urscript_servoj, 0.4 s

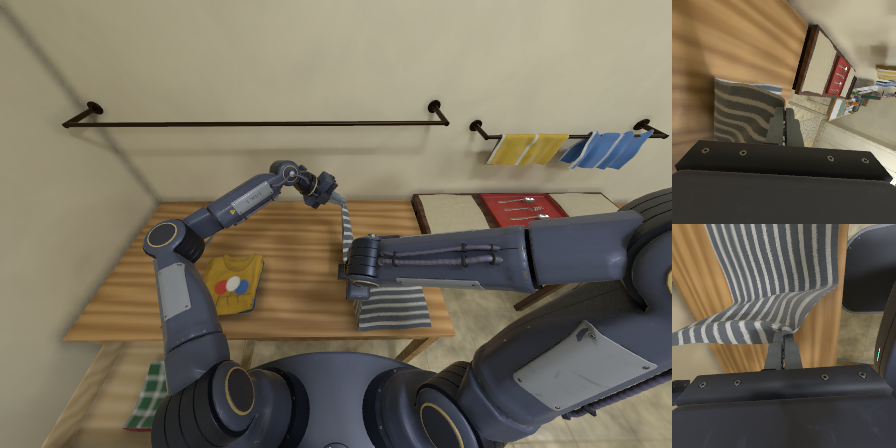R joints -24 15 22 130 -49 44 173, 330 -43 1058, 34 5 -94, -94 5 -34, 2. L joints 26 73 78 75 121 -56 -125, 610 -18 1074, 20 -72 -67, 16 -65 75, 2. Torso joints 586. Base. Head 0 49. Camera 51 1 1597, 66 0 -75, 0 -100 0
servoj([-0.4112, 0.2668, 0.3890, 2.2744, -0.8570, 0.7633, 3.0133]) # right
rq_move(250) # right
servoj([0.4479, 1.2771, 1.3632, 1.3145, 2.1078, -0.9762, -2.1845]) # left
rq_move(251) # left
set_torso([0.586])
set_base([0.000, 0.000, 0.0000])
set_head([0.0002, 0.8512])

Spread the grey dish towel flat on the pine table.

servoj([-0.9661, 0.3944, -0.1887, 2.2660, -0.7565, 0.5607, 3.0087]) # right
rq_move(255) # right
servoj([0.4954, 1.3029, 1.3495, 1.3032, 2.1091, -1.0263, -2.2740]) # left
rq_move(255) # left
set_head([-0.0019, 0.8506])
